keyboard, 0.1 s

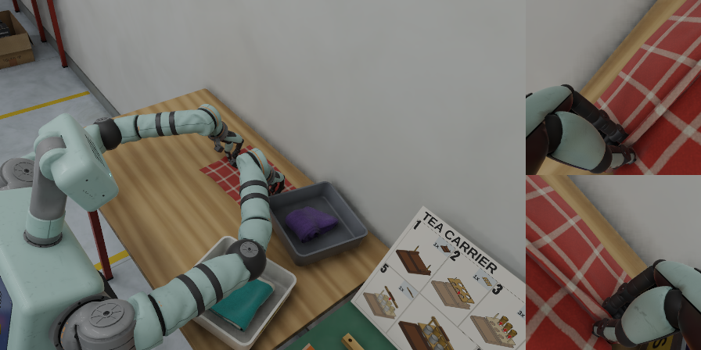R 117 951 929, 0 100 0, 78 0 62, 0, tips 13 31 105, 18 43 106, 4 45 105. L -5 951 1085, 0 100 1, -81 0 -59, 1, tips 13 -29 106, 18 -42 106, 4 -42 106. Base. Camera 1784, 7 68 73, 100 -10 0

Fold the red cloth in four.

R> r4 x1 thumb 0 -2 0 middle 0 -2 0 L> r4 x1 thumb 0 -2 -2 index -1 3 -1
